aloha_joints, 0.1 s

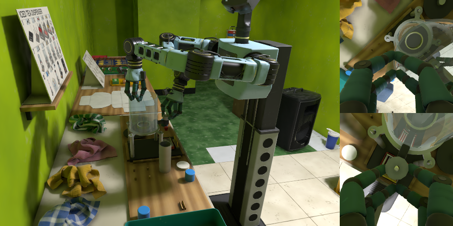R joints 98 32 -114 131 -121 65 -11, 373 -35 965, 33 18 -93, 48 -88 0, 28, tips 18 -21 130, 19 23 131, -19 4 126, -19 -6 126. L joints 98 12 -89 66 -85 96 -76, 540 33 1098, 1 1 -100, -66 -75 -1, 0, tips 18 2 130, 19 -8 132, -19 -6 131, -19 5 131. Torso joints 761. Base. Camera 640 1082 1484, -21 -89 -40, -97 23 2
[1.708, 0.202, -1.549, 1.158, -1.476, 1.670, -1.327, 0.00, 0.018, 0.002, 0.130, 0.019, -0.008, 0.132, -0.019, -0.006, 0.131, -0.019, 0.005, 0.131, 1.714, 0.566, -1.985, 2.293, -2.106, 1.137, -0.194, 0.25, 0.018, -0.021, 0.130, 0.019, 0.023, 0.131, -0.019, 0.004, 0.126, -0.019, -0.006, 0.126, 0.761, 0.000, 0.000, 0.000]

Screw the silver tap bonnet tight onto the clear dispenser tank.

[1.707, 0.197, -1.550, 1.150, -1.475, 1.674, -1.329, 0.00, 0.018, -0.003, 0.129, 0.019, 0.003, 0.127, -0.019, 0.002, 0.127, -0.019, -0.002, 0.127, 1.714, 0.566, -1.985, 2.292, -2.105, 1.134, -0.199, 0.12, 0.018, 0.001, 0.122, 0.019, -0.010, 0.116, -0.019, -0.011, 0.117, -0.019, 0.010, 0.117, 0.761, 0.000, 0.000, 0.000]
